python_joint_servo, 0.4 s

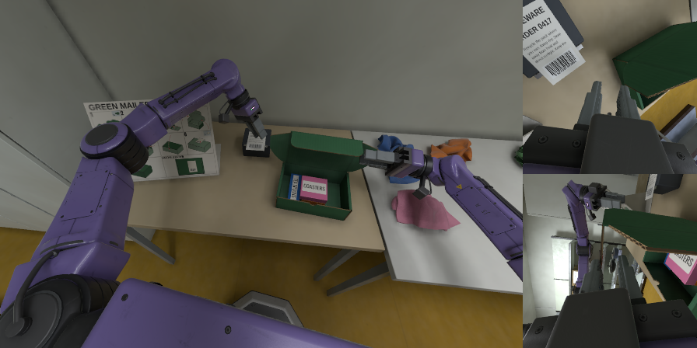R joints 61 57 114 78 10 -84 3, 564 -193 216, 2 100 -1, 31 -2 -95, 24. L joints 94 32 91 61 -34 -98 26, 635 145 183, -1 -47 -88, -52 -75 41, 24. Torso joints 708. Base. Head 13 52. Camera 124 18 618, 60 14 -78, 23 -97 0
right.servo_j([1.068, 1.001, 1.994, 1.358, 0.181, -1.471, 0.045])
right.gripper.move(0.024)
left.servo_j([1.634, 0.561, 1.596, 1.057, -0.592, -1.715, 0.459])
left.gripper.move(0.024)
torso.move(0.708)
base.move(0.000, 0.000, 0.000)
head.move(0.233, 0.901)

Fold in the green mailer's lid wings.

right.servo_j([1.321, 1.038, 1.870, 1.253, -0.086, -1.705, 0.253])
base.move(0.000, 0.000, -0.001)
